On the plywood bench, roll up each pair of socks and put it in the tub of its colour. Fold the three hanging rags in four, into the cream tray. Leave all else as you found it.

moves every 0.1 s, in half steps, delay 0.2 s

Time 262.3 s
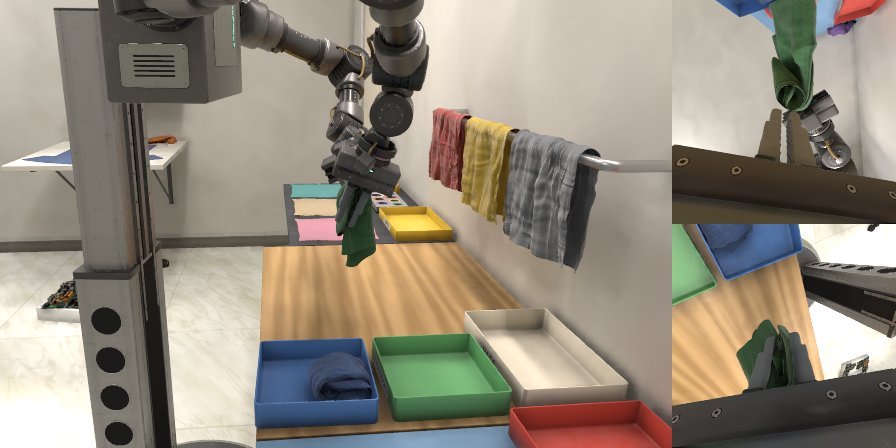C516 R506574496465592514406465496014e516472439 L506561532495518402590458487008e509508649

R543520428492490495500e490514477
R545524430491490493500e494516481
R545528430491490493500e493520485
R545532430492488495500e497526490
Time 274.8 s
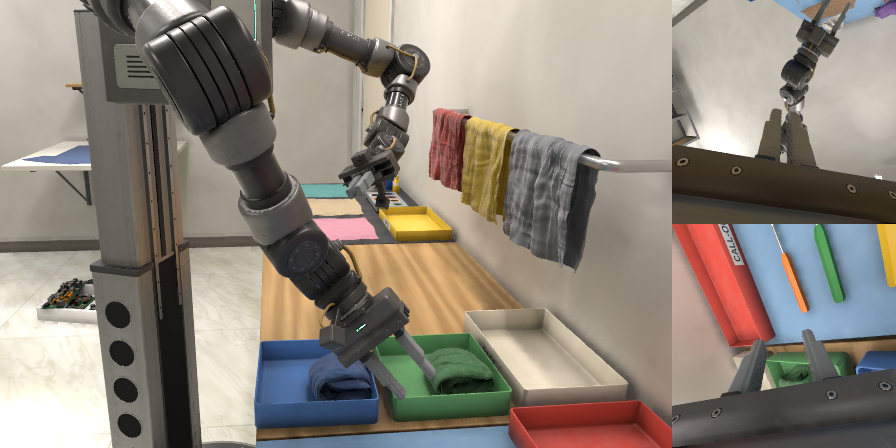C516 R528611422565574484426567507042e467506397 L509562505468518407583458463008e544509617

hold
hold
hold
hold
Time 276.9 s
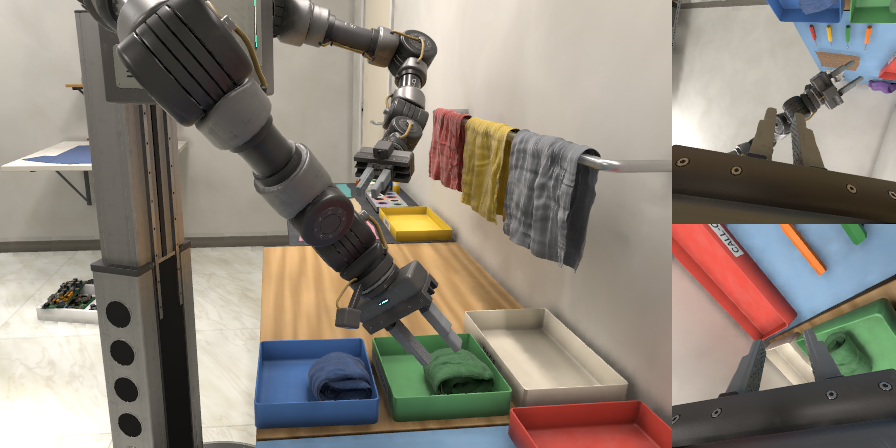C516 R540600429565575493434561544049e465502394 L515561505463537415593510464023e547498616

R527468515524520502500 L522492498530484527500
R527468517522520504500 L522494500530482527503
R527466517522522504500 L522492502530482527500
R527464517522522504503 L522492502530480525503
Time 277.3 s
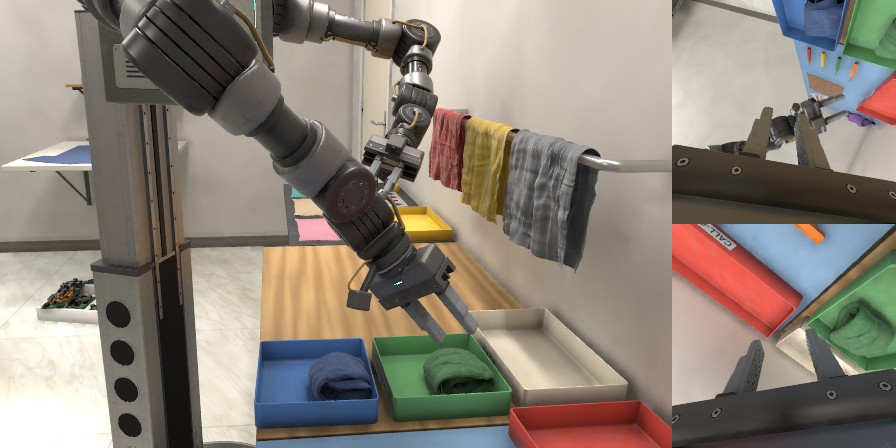C516 R545594431564577497441552562049e466500394 L519561505463547420592533477030e549492614

R525464514522522504500 L522492502530478525500e508460485
R523464514520522504505 L522492500530478523503e506464482
R523464514520524504500 L524490500530476523500e506464482
R523464516520524504500 L524490500528476523503e503470486
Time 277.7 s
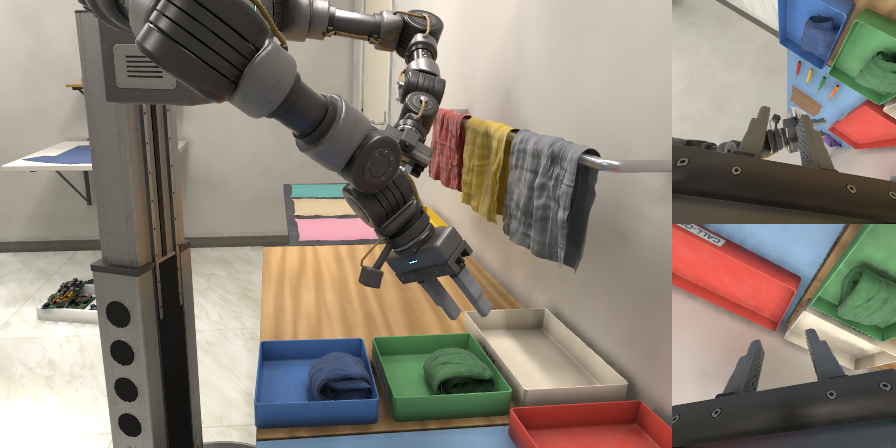C516 R550587434561579499450541576049e470497396 L524559505465556425586551498036e550485611

R523466516520524504500 L524492502528474521500e503468486
R523462516518524506500 L526488503526472519503e503470486
R521464516518524506500 L524490502526470519500e503472486
R521460516518526506503e516492506 L524488500526470519503e502470484
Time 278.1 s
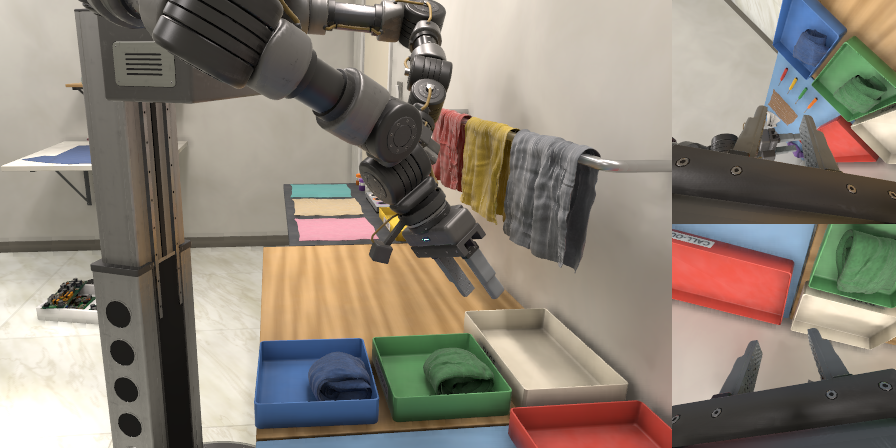C516 R554580437559581500462529588054e473494397 L528557505468565431576561522042e551480608

R521460514518526506500e525478514 L526486501524470518500e500468484
R519462516518526506500e529470517 L526484501524468518503
R519458516516526506500 L526482503525466516500
R516456518516526506500 L528480505525466516503
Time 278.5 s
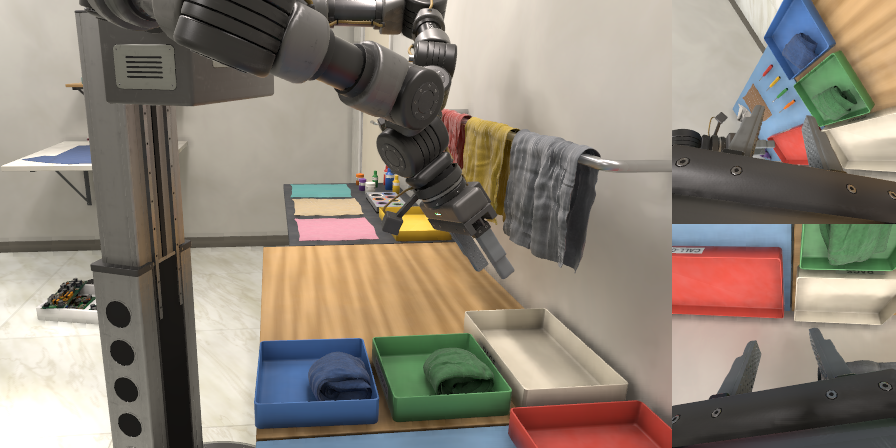C516 R558573440556583500476516596057e478490400 L533555505473573437562564546048e551474605

R518452518516526506500 L528476503523466514500
R516452518516526506504 L528472503521464514503
R516452518516526506500 L528470501521464514500
R514450517516526506505 L528468503519462512503
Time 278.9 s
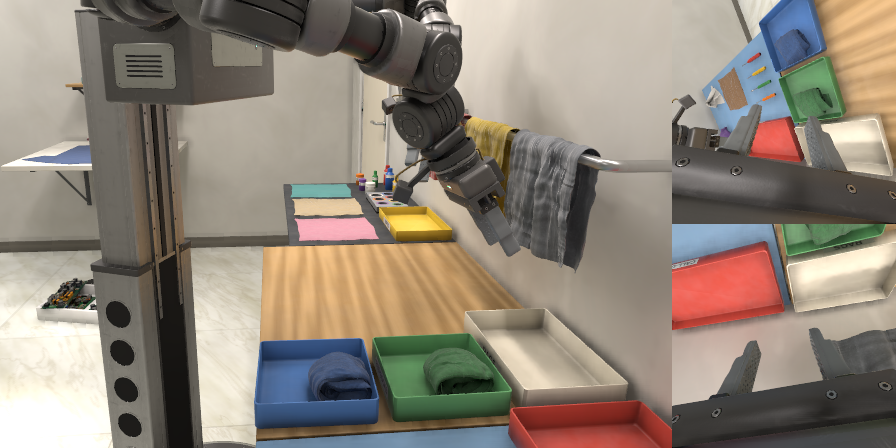C516 R561565443553585499491507599057e481487402 L538552506478579442544561566050e551469603

R514450519516526506500 L528466503519462512500
R514448519516526506500 L528464503517462512503
R514450519514526505500 L530466503517462512500
R514450519514528505500 L530464503517462510503
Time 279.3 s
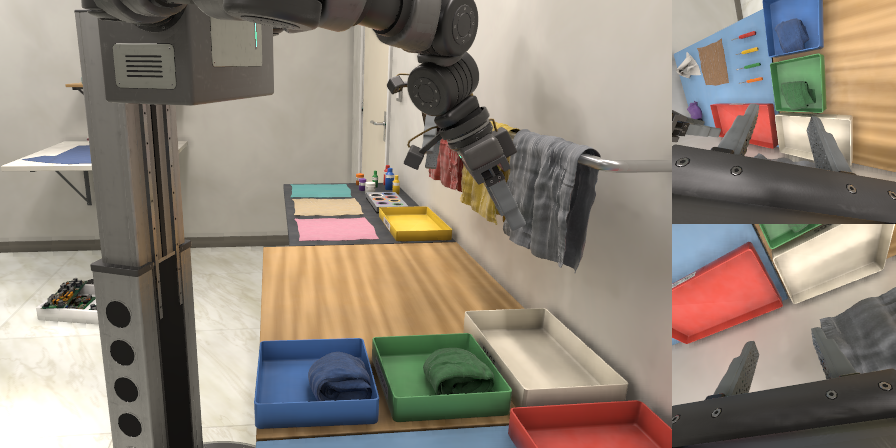C516 R564555447550587499510495599062e487480407 L544545507485585449518553583060e550461600

R514452519514528505500 L530466503515460510500e492460481
R514452519514528505503 L530464503515460508500
R514454519514526505500 L532466503513458507500
R514458519514526505500 L530468505513458507500
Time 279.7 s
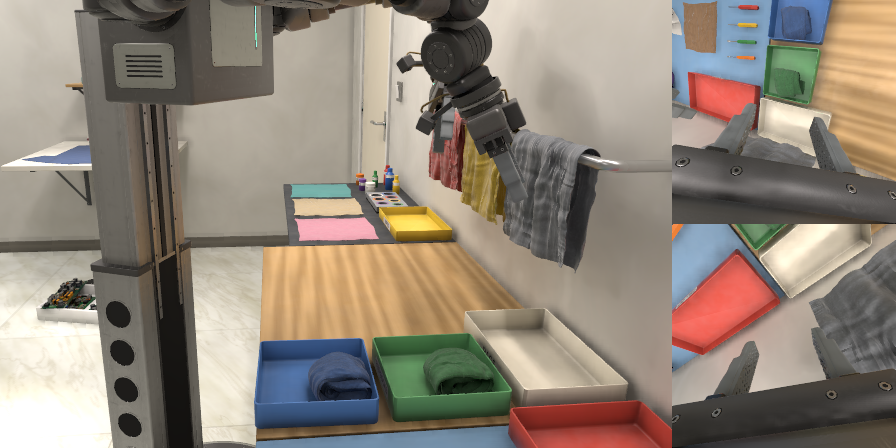C516 R567545450546589499529486595062e491475411 L550538507492589455492544589062e549454596

R516460520514528505500e519462528 L532470505511458507500
R516462520514528505500e519452530 L530472505511458507503
R516466518514528505500e517452530 L532476505510458505500
R516470518514528505500e515458530 L530480505510458505500
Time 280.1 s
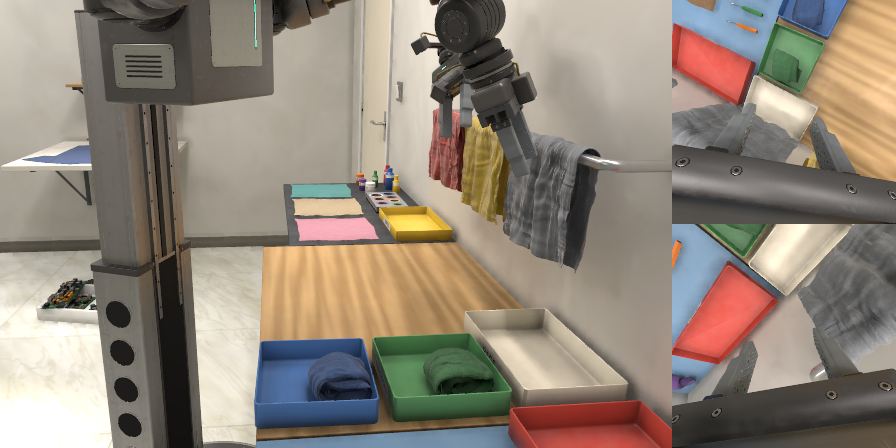C516 R570537454543590499546479586065e495468417 L556532508499592461465536587062e547450593

R517474516514528505500e517468532 L530482505508458505500
R519476516512528505500 L530484505508458503500
R519478516512528505500e519482534 L531486507508456503500
R520480518512528505500e517474536 L530488505506456503500
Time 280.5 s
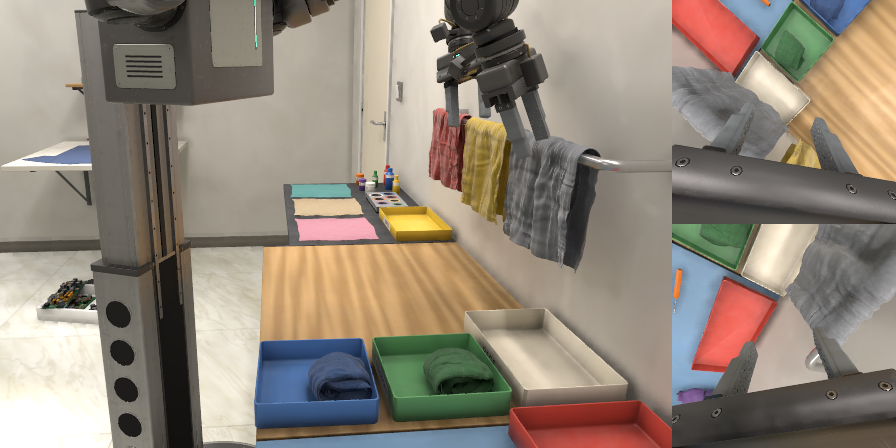C516 R573532457540592499560475576065e498463421 L561529509505594467444530577065e546447591

R521480516512528505500e515474536 L531488507504456502500
R520480518512528505500e514476538 L529488507504458500500
R520480518512528505500e512476537 L531486507504458500500
R521482516512528505500e514472542 L532486505504456500500
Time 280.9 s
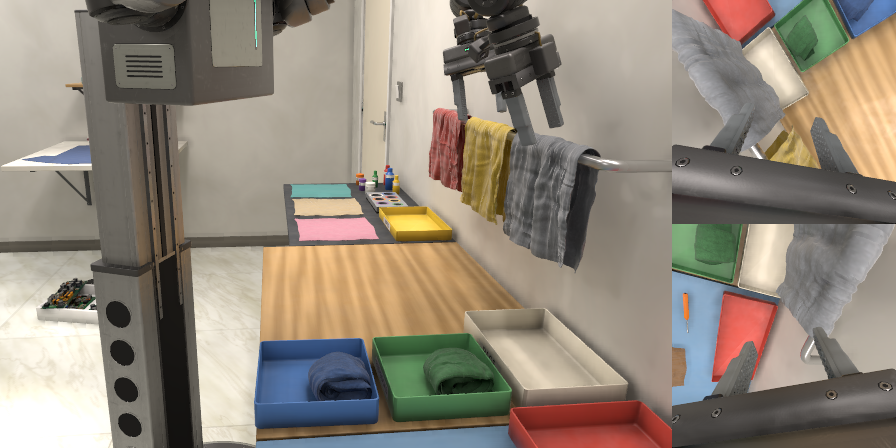C516 R577528460536593500575471559065e502458430 L568526510512596474421526556065e545445586

R523484516512528505500e514476544 L530488505502456498500
R523484516512528505500e516482546 L529490507502456498500
R523486516512528505500e516488546 L531492507500456498500
R523488516512528505500e515490548 L531492507500456498500
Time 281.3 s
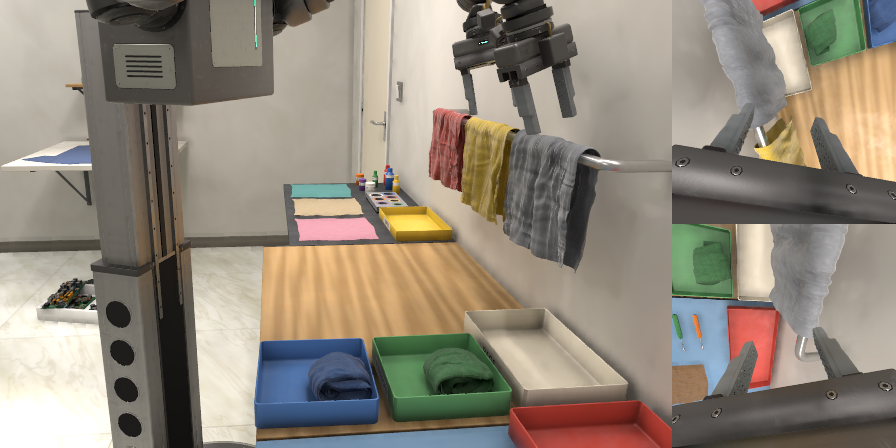C516 R581525463532595501586470542065e505453438 L574524511519596480408525531065e544444582

R525490516512528505500e515496550 L531494507498456498500
R523492516512526505500 L530494505498458496500
R519494514510522505500 L526496504498464496500e494496481
R513496509506518505500 L518498502498474498500e490486481
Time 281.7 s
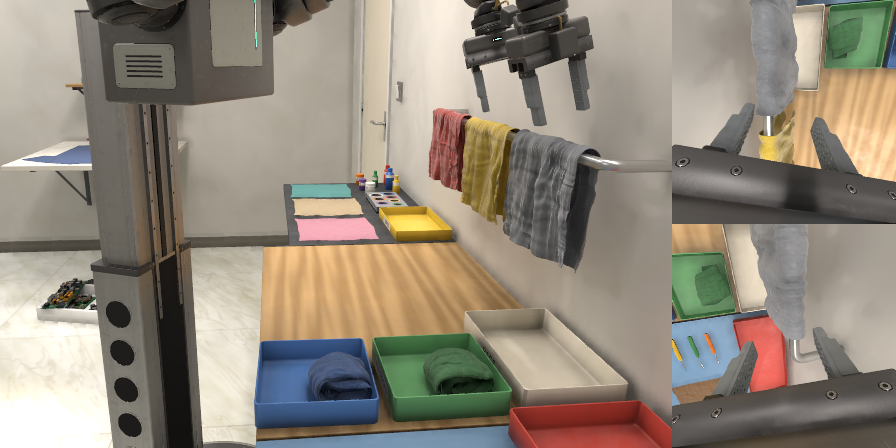C516 R586523466529596502593471523065e508452447 L580522512525596486403526503065e543445578

R508498505504510502500 L510498503498486498500e493486491
hold
hold
hold
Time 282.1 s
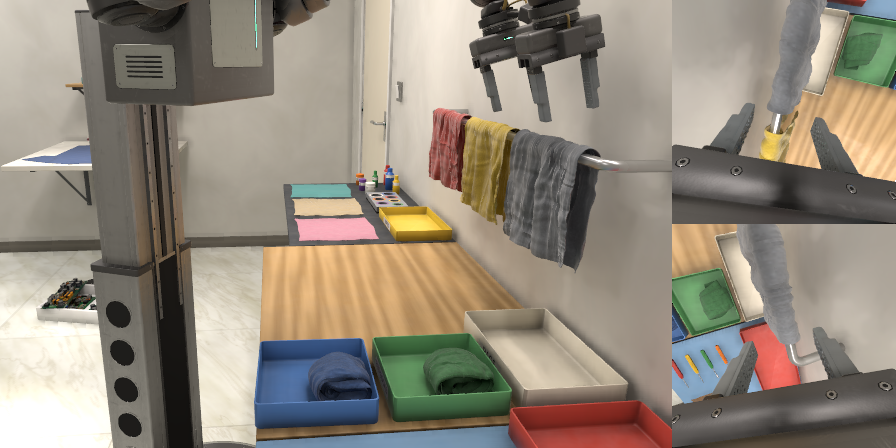C516 R589522468527596504596473512065e510453453 L583522513529595489405527488065e542443576

hold
R502506496 L502508498
R503514494 L506514497
R507524491 L511524495
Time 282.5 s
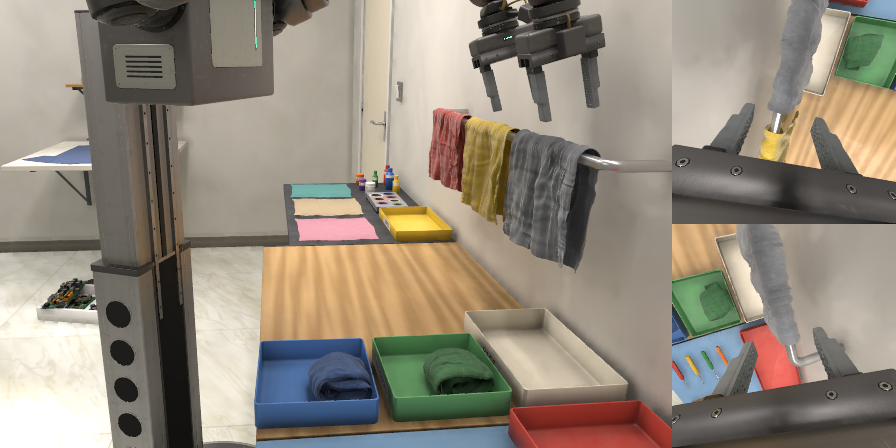C516 R589522468527596504595473512065e510453453 L583522513529595489405528488065e542443576

R509530489498500500500 L513530493
R511536491 L513536493
R511536495498500500496 L513536493502500500495
R510536499 L513536495
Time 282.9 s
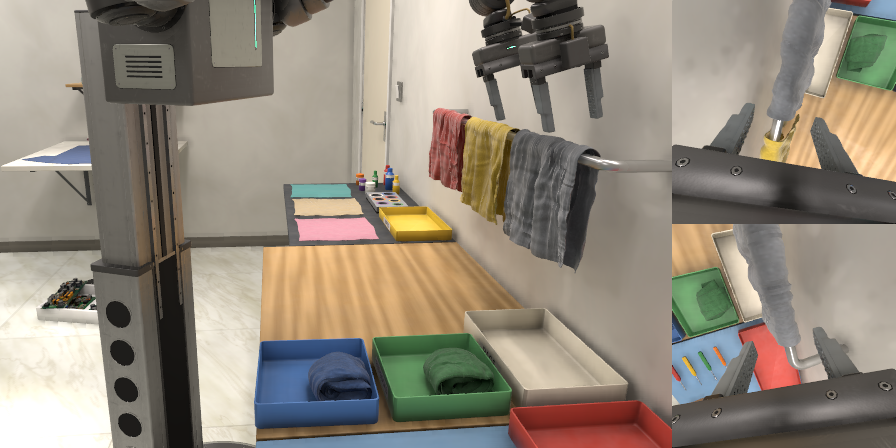C516 R590528466527596503595473512065e511457454 L585528511529595489405528488065e543447574

R508536503500500498492 L513534495500500500491
R508536501 L511536495
R510534501 L510534497
R510530501 L506530497
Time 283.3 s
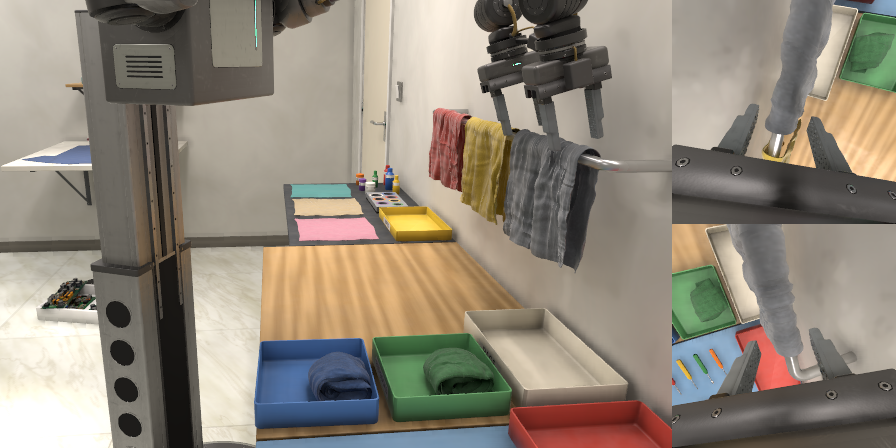C516 R592534466528596503595472512057e512462455 L588534511529595490405527488056e544452572

R508522501 L506522499
L504512500
R500502502500500500500
hold
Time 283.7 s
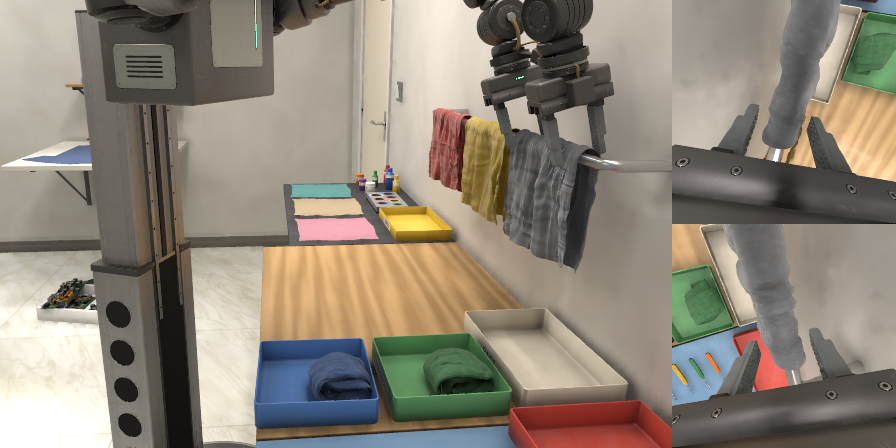C516 R594539466528596503595472512057e513466457 L589539510529595490405527488056e545455571

R498498500500500500483 L498498500500500500483
hold
L500500500
hold
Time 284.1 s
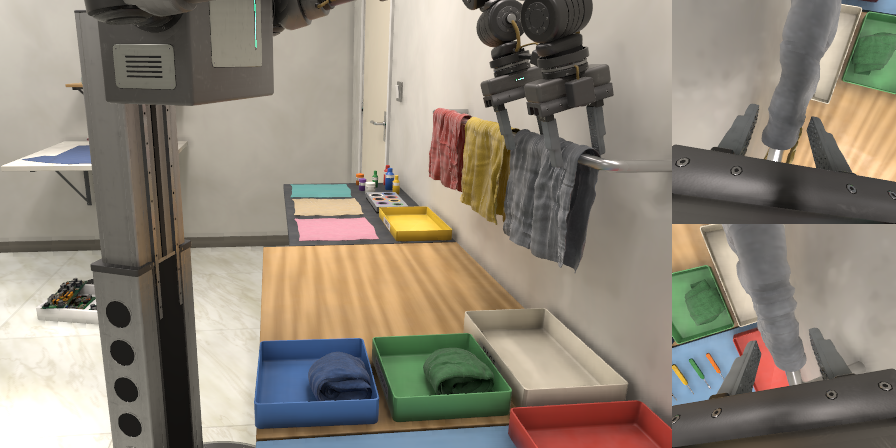C516 R593539466528596503595472512055e513466458 L589539510529595490405527488047e545455571

R500500500
hold
R500500500500500500487 L498500500500500500487
hold
hold
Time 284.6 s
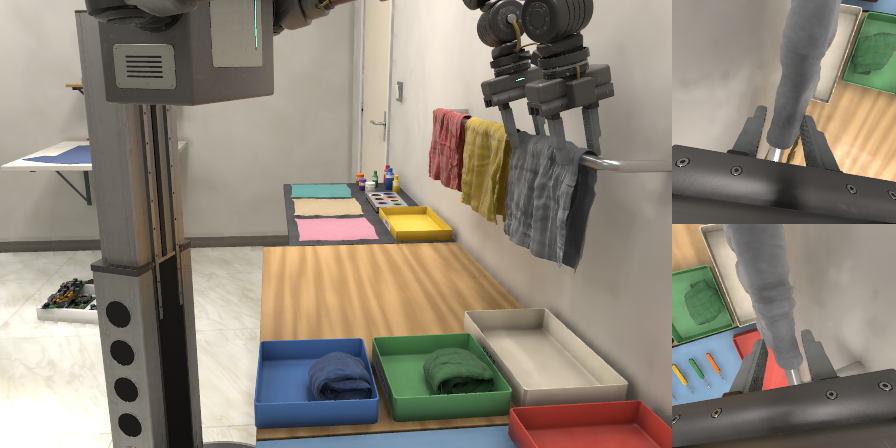C516 R593539466528596503595472512033e513466458 L589539510529595490405527488033e545455571

hold
R498500500500500500490 L500498500500500500490
hold
hold
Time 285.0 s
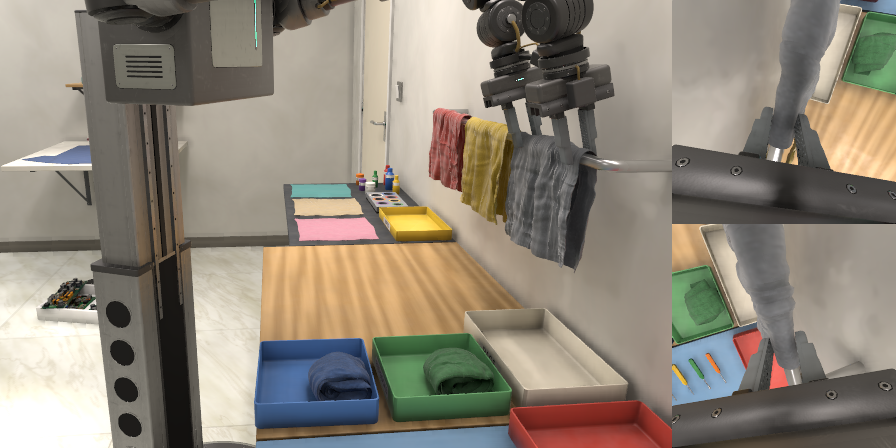C516 R594539466528596503595472512022e513466458 L589539510529595490405527488021e545455571

hold
hold
hold
hold
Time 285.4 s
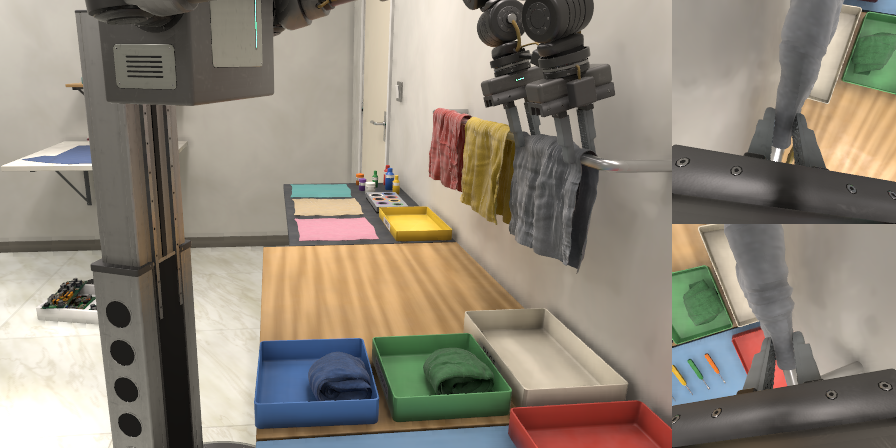C516 R594539466528596503595472512021e513465458 L589539510528595490404527488020e545455571

hold
hold
hold
hold
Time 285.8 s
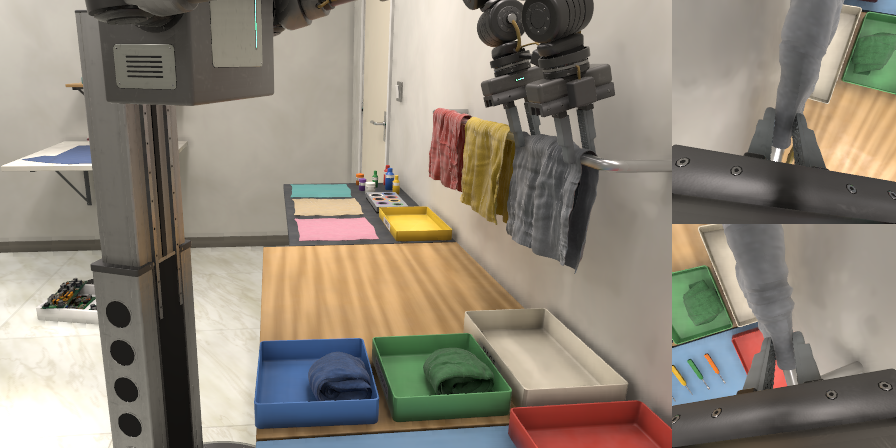C516 R594539466528596503595472512021e513465457 L589539510528595490404527488020e545455571

hold
hold
hold
R496500500500500502500
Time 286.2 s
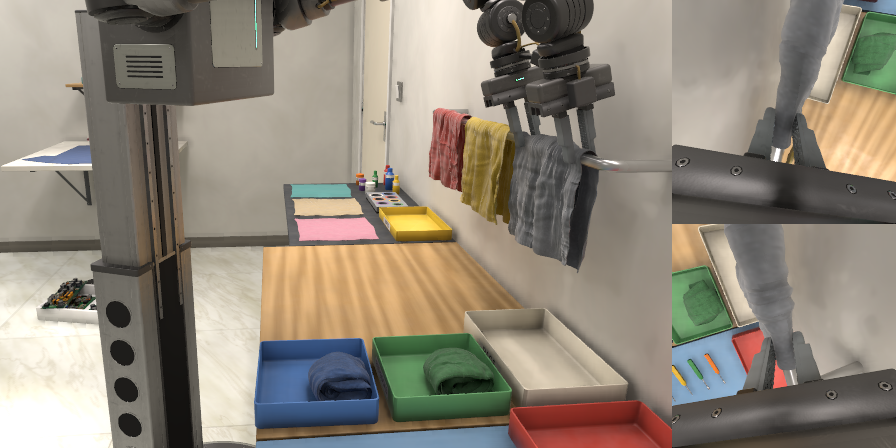C516 R594539466528596503595472512021e513465457 L589539510528595490404527488020e545455571

R498498500500500504500 L498496502500498498500
R498496500 L498494502
R496492502 L496492502
R496490500 L496490502
R496488500500500500505 L496488502
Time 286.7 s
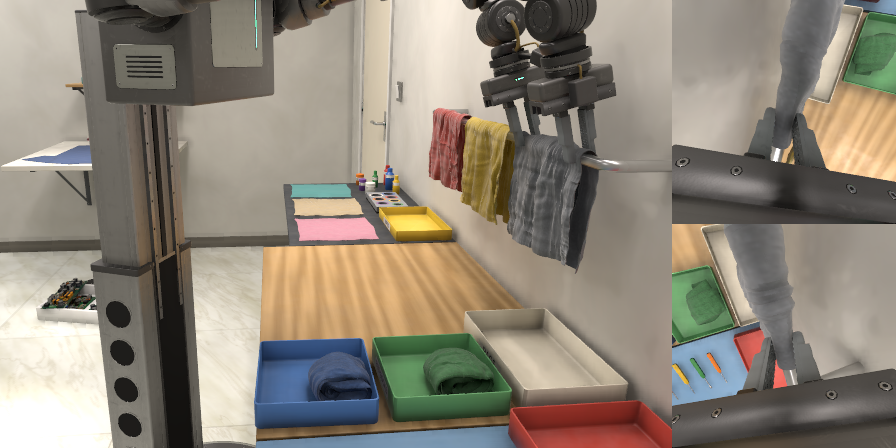C516 R594539466526596503596473512021e513466460 L589539510529595490405528488020e545455571

R496488500 L496486500
R496488502500500500492 L496486502500500500492
R496490502500500500504 L496488502
R498496502500500500504 L496494502500500500490
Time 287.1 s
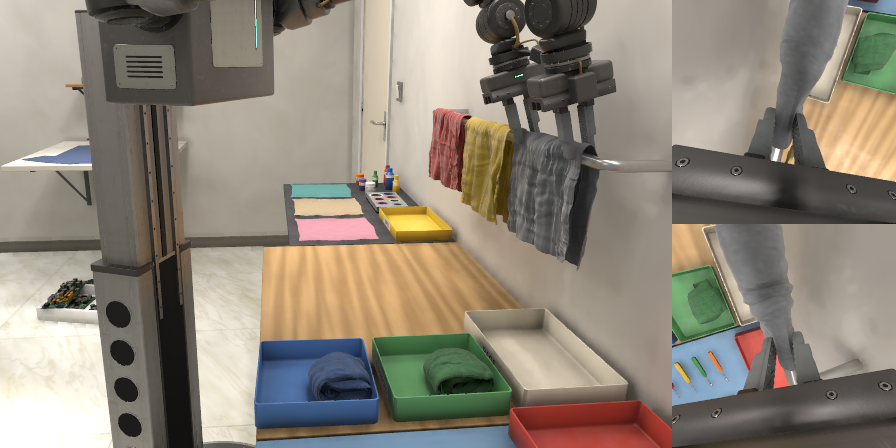C516 R593536466526596503596474512015e513464460 L588537510529595490405528488020e544454571

R500498500 L500498500
R500496498500500500492 L500500500500500500497
R498496498500500500497
R498498500 L500500502
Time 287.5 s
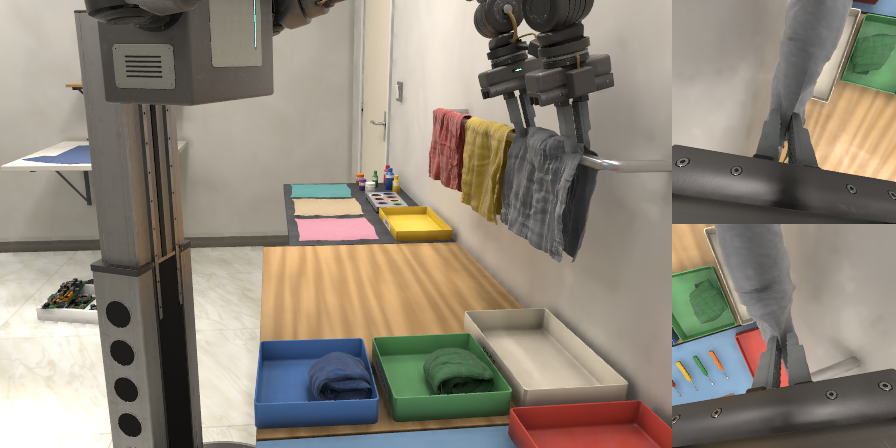C516 R593535466527596503596473512004e513463459 L587535510529595490405528488006e544453572

R500498500 L502498502500500500495
R500496500 L502496502
R500496500 L504498502e496488498
R500496500 L500500500e496490496
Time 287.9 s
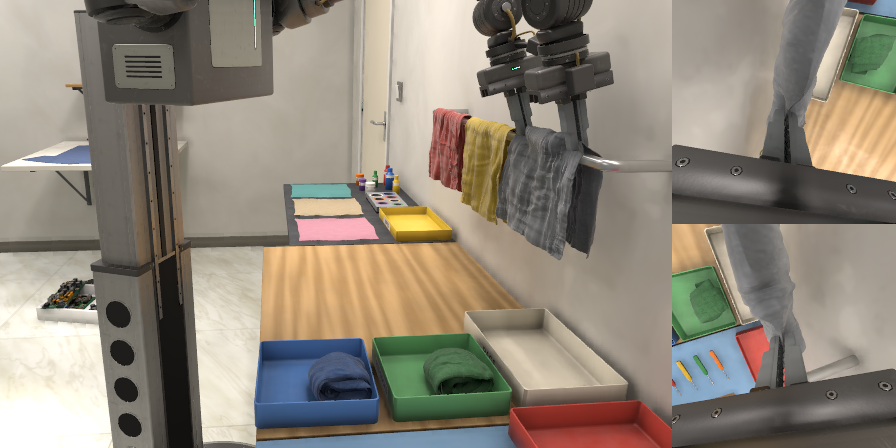C516 R592534466527596503596473512004e513463459 L587534511529595490405528488002e544452572

R498496500 L498498500e498494498
R498494500 L498496500
R498494500 L498494502
R498492502 L498492502
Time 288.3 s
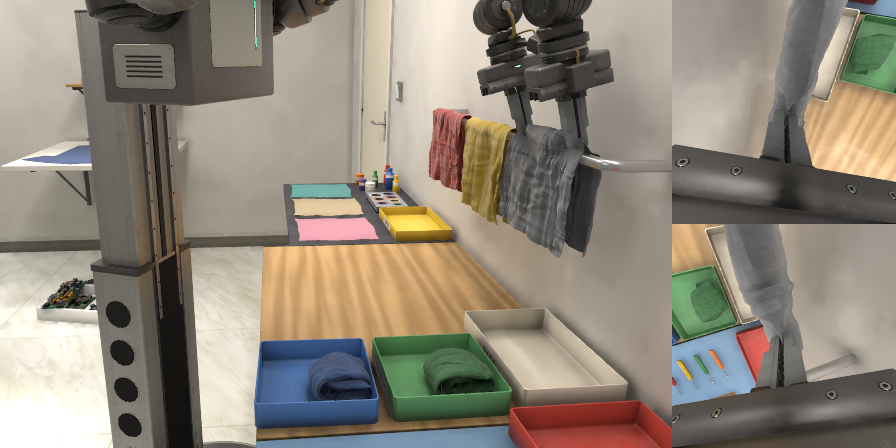C516 R592534466527596503596473512003e513462458 L587534511529595490405528488002e544451572

R496490500 L498490502
R496488500 L496488502
R494486499500500500495 L494486501
R494486499 L494484501
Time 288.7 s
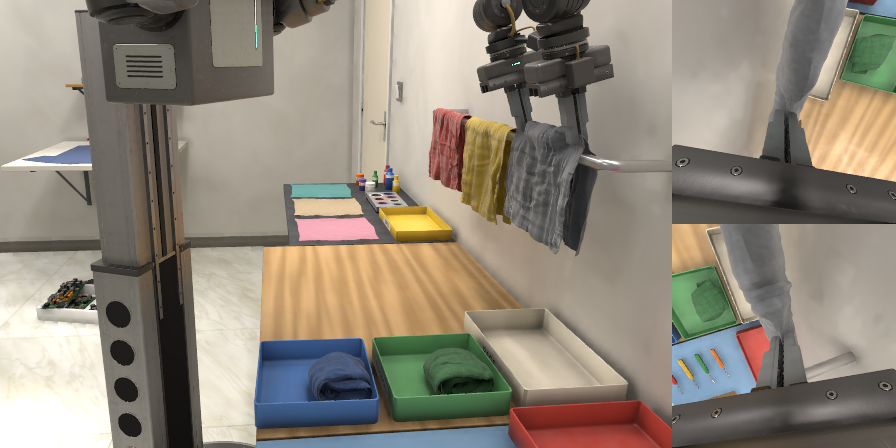C516 R592532466526596503596473512003e512461457 L587532511529595490405528488002e544450573

R496486500 L496486502
R496486500 L496486502
hold
hold
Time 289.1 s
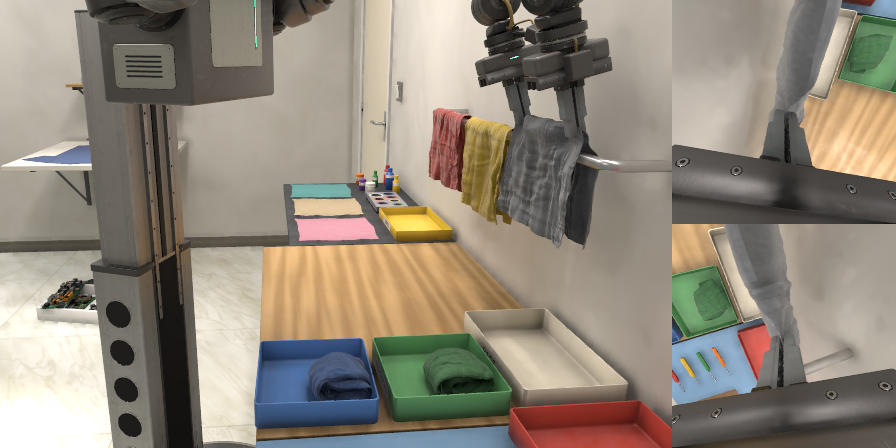C516 R591530466526596503596473512002e512459456 L586530511529595490405528488002e543448573

hold
hold
hold
hold
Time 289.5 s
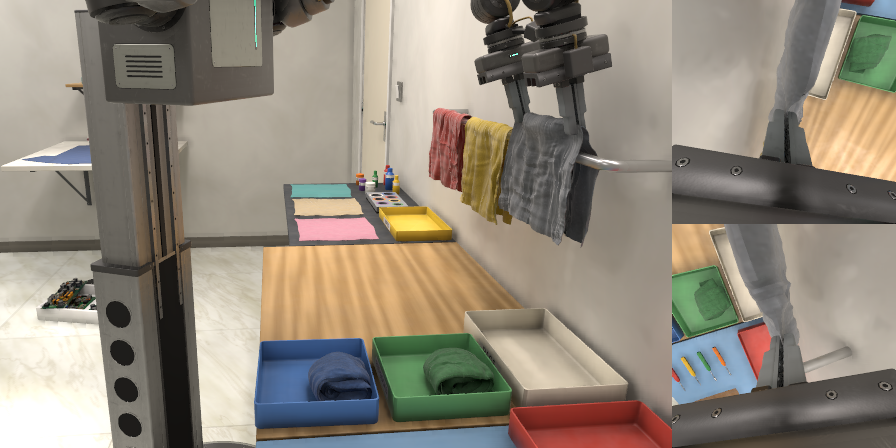C516 R591529466526596503596473512002e512458456 L586529511529595490405528488002e543448573

hold
hold
hold
hold
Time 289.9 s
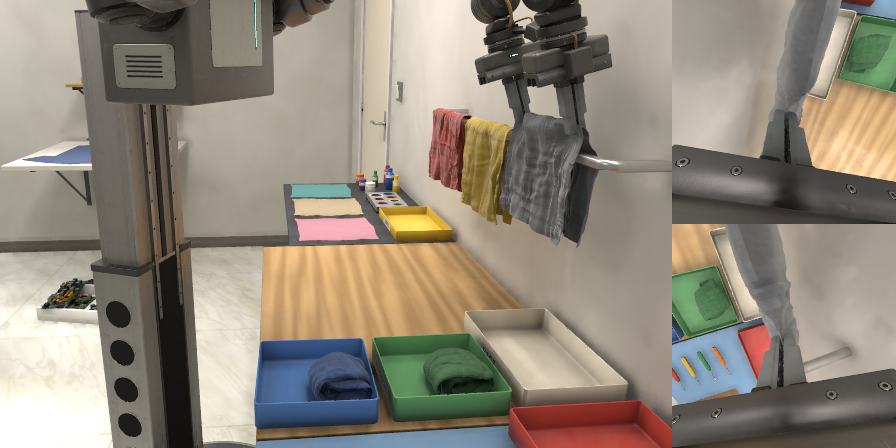C516 R591529466526596503596473512002e512459456 L586529511529595490405528488002e543448573

hold
hold
hold
hold
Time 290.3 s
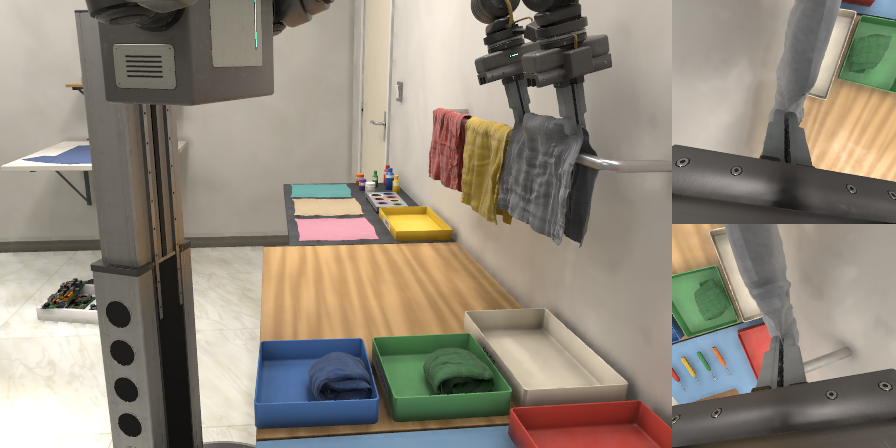C516 R591529466526596503596473512002e512459456 L586529511529595490405528488002e543448573

hold
hold
hold
hold
hold
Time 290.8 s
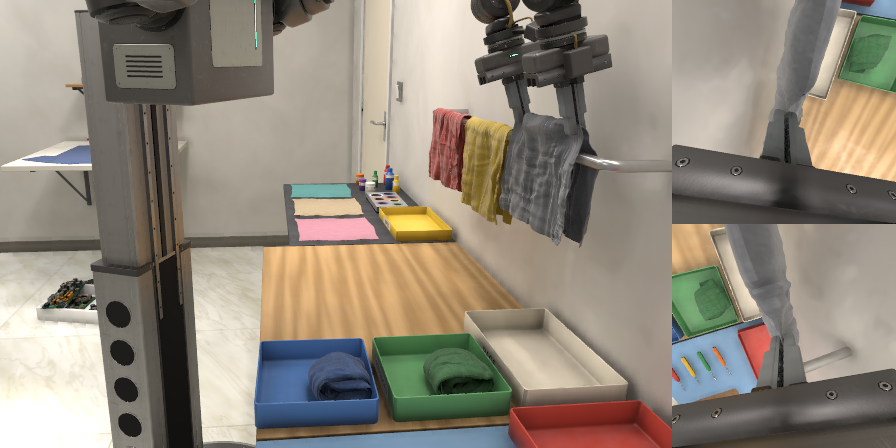C516 R591529466526596503596473512002e512459456 L586529511529595490405528488002e543448573

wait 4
R498484500502500498500 L496484500502502502500
R494466499 L492466499
R486442499 L484442496502500502500
R478432500e480450478 L474432497504498500500
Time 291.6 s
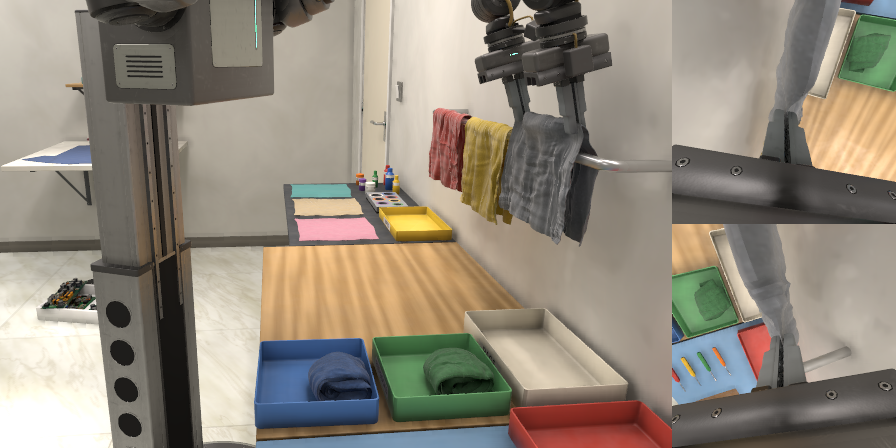C516 R591526466527596504595473511002e511457454 L586526511528595490404527489002e543446573

R472428501e475438469 L468428497e475446494
R466438501e473440467 L464438499504498500500e469442493
R462452500500500500500e470448461 L462452500e474450496
R458462500e468456455 L460464500504500502500e480462500
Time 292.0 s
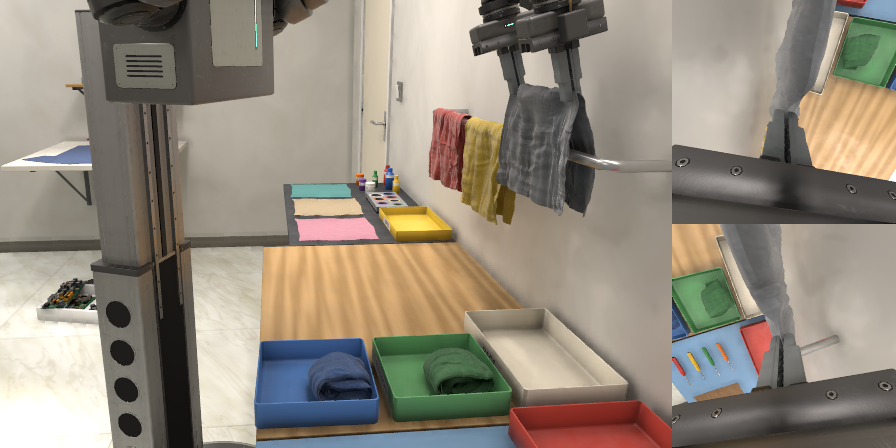C516 R586514466528596503595472511002e507446449 L580514511529595492405528488002e538436572

R448472499500504500500e463456448 L454474500504504502500
R436478498502508500500e459460442 L448478499504508500500
R422482498502512500500e456462439 L442480500504512500500e495484514
R416482500502514500500e453460445 L440482502502514500500
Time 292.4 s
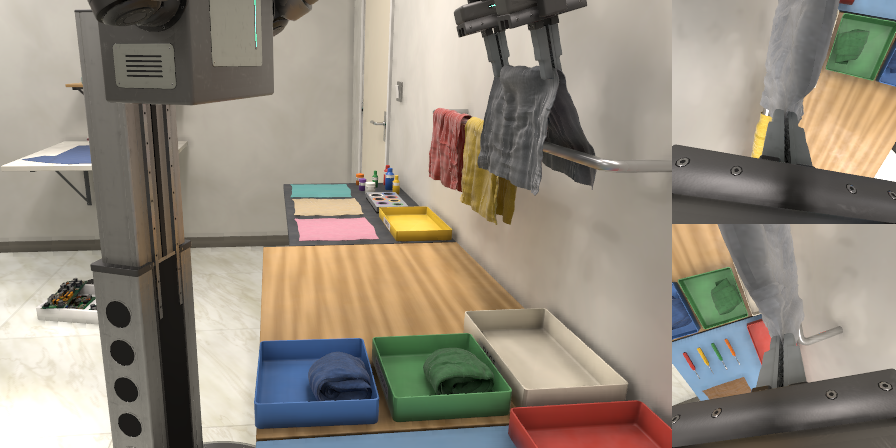C516 R576508466528596503596472509002e500438440 L572508511528596494404527491002e535430573

R418486500500516500500e458466456 L444488501502514500500
R426494501500516502500e465476464 L452494501502516500500
R434506502500518502500e472482473 L464504501504518500500
R440516500500522502500e476480482 L474516499504522500500
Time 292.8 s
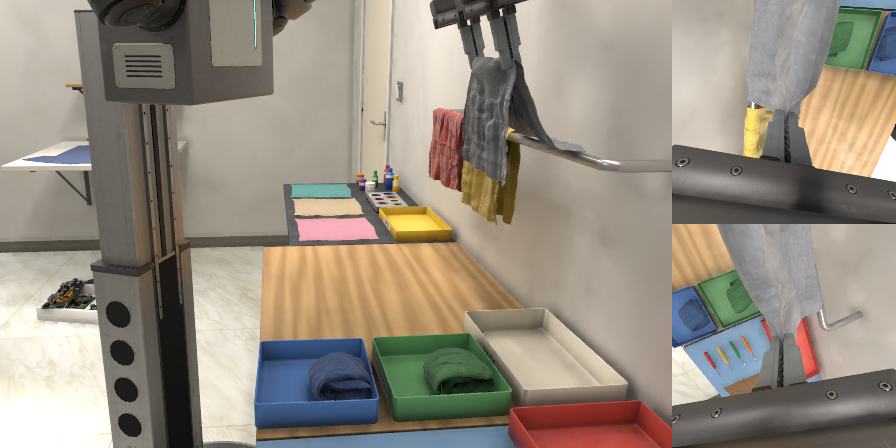C516 R562505466529596501596471501002e493432432 L562505511528596493404528499002e535428575

R441530502500524500500e483490484 L480530498502524500500
R441538504500528500500 L482538498502526500500
R441546504500530500500 L486546497502528500500
R443552507500530500500 L490552495502530498500
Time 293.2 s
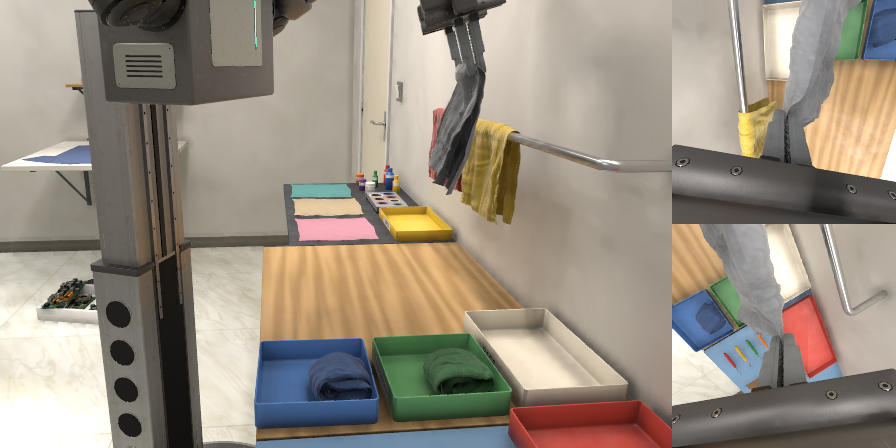C516 R549510466528596496595471484002e488430427 L556510511526596490405528516002e536429577

R447558509500530498500e505502507 L492558495500532498500
R449562509500530498500e510500517 L493560493500532498500
R453558511500530500500e516506520 L494560495500528498500
R454556514500528500500e524520518 L494556495500526498500
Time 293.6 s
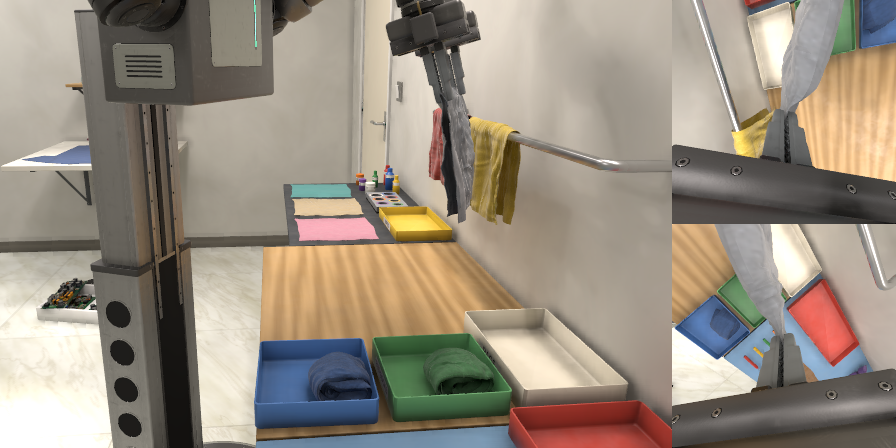C516 R539521467528596490589470466002e489431427 L555521509525596486411528535002e539435577

R459554512500526500500e526524521 L495554493500526498500
R461554512500524500500e528526523 L495554493502524498500
R463554512500524500500e530528525 L495554493502522498500
R464554515500524500500e531530529 L495554493500522498500
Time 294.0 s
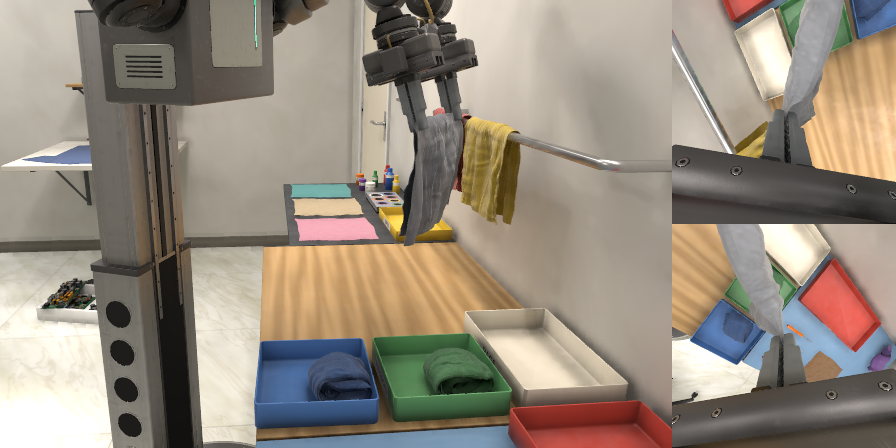C516 R530531470526595485582470451002e494435431 L554532508523596482418529550002e542442577

R464556517500522500500e533534533 L492556495500522498500
R466556517500522500500 L494556497500522498500
R468558517500522500500 L494558495500522498500
R472560517500522498500 L494560495500520498500
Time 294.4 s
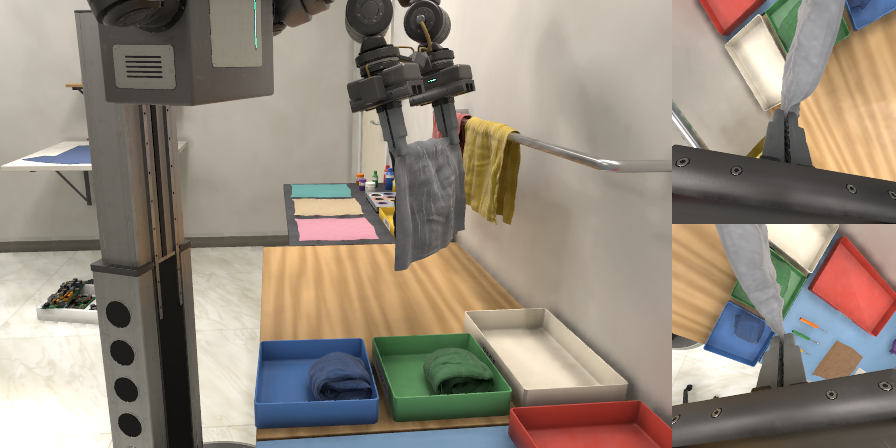C516 R524542473523595481573470439002e500442437 L553542507522595480427530561002e544449576

R472562517500520498500 L494560495500520498500
R474562518498518500500 L496560496500520498500e507538493
R476562520500518500500 L498562496500520500500
R480562520500518500500 L498562496500518500500
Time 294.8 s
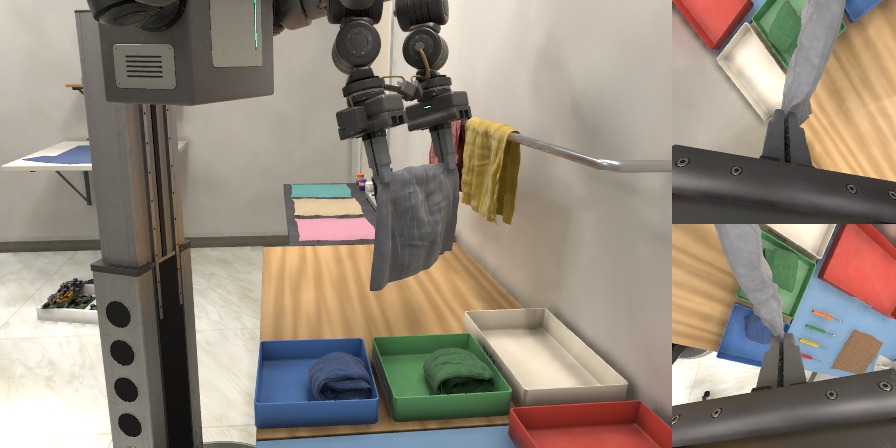C516 R518554476521595478564469430002e507451444 L552554506520595477436530571002e546457575

R484552517500516500500 L498552498500514500500
R491540511500512500500 L498540498500510498500
R493522505 L500522500500506498500
hold
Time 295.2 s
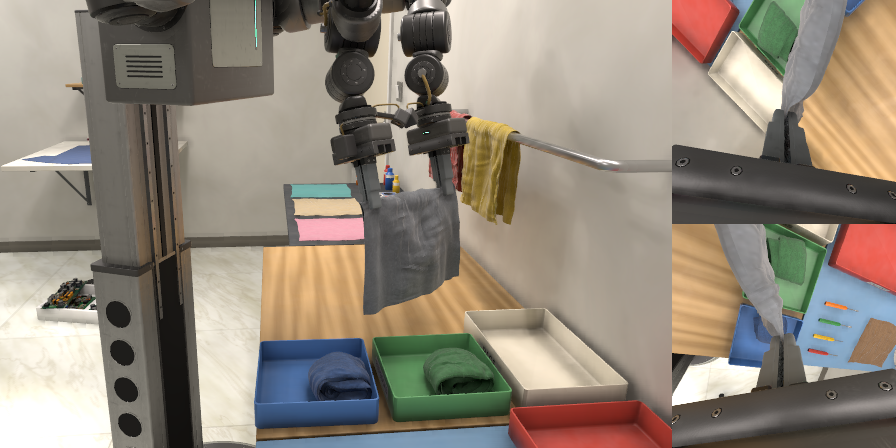C516 R515564479518595475556469423002e511461450 L552564506518595476443530577002e547465574

hold
hold
hold
hold
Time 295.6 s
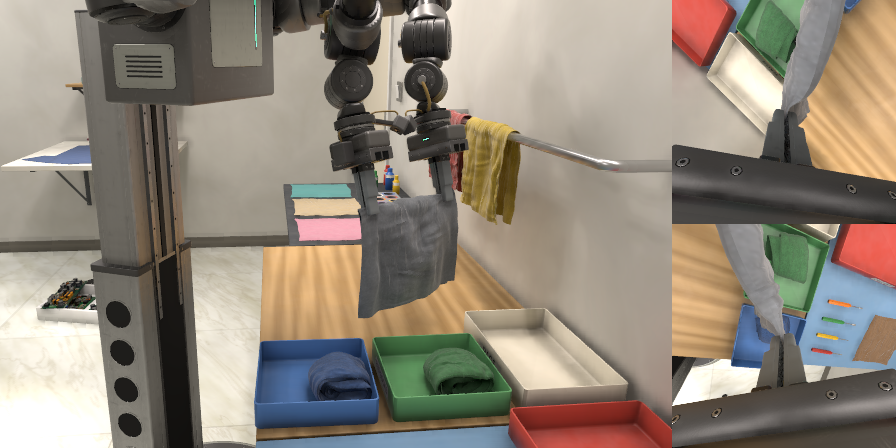C516 R515565479518595475556469423002e511462450 L551565506518595475444530577002e547466574

hold
hold
hold
hold
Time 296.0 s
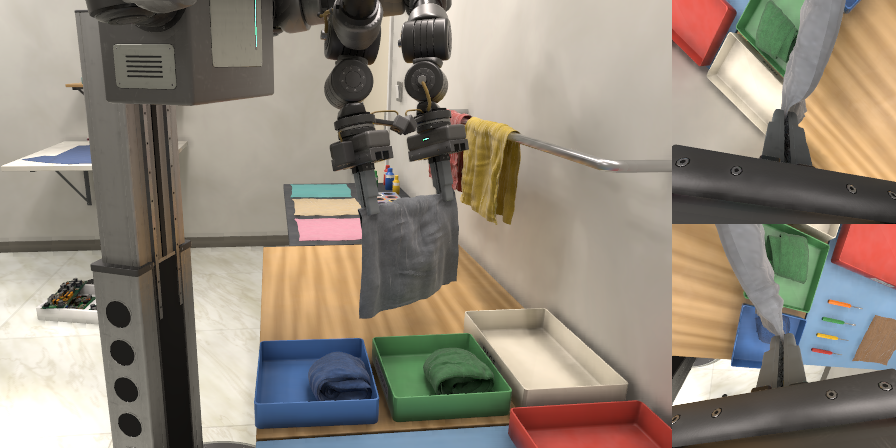C516 R515565479518595475556469423002e511462450 L552565506518595475444530577002e547466574

hold
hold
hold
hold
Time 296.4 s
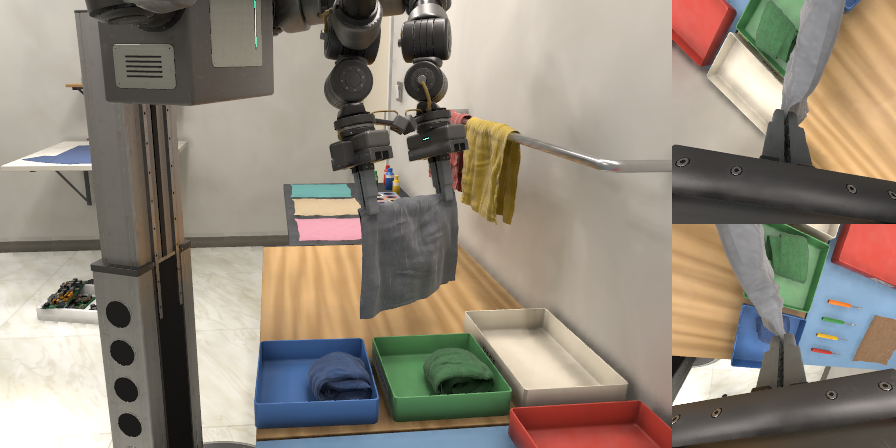C516 R515565479518595475556469423002e511462450 L552565506518595475444530577002e547466574

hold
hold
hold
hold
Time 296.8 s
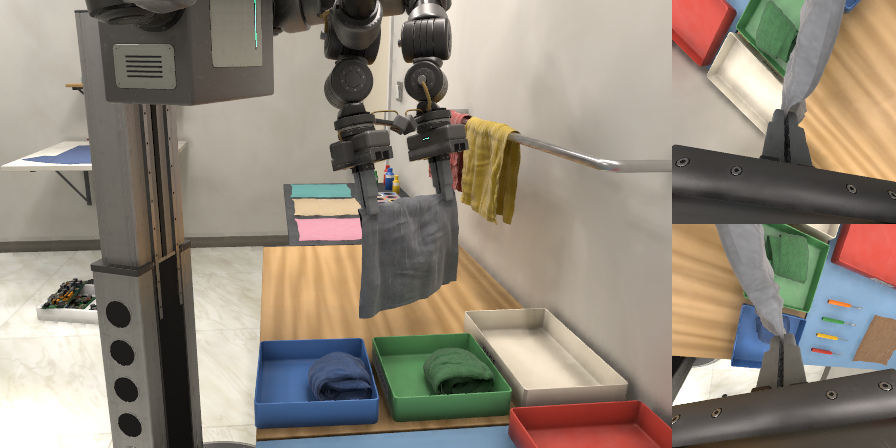C516 R515565479518595475556469423002e511462450 L552565506518595475444530577002e547466574

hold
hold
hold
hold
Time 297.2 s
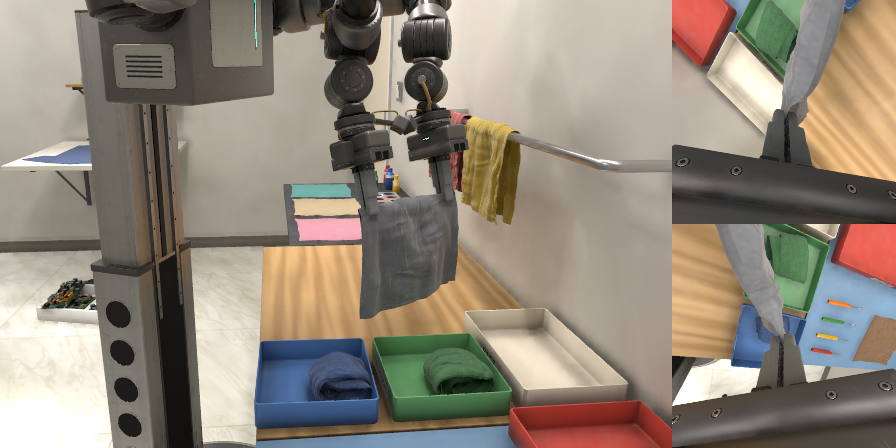C516 R515565479518595475556469423002e511462450 L552565506518595475444530577002e547466574

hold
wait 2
B500500502
B500500511
B500500528
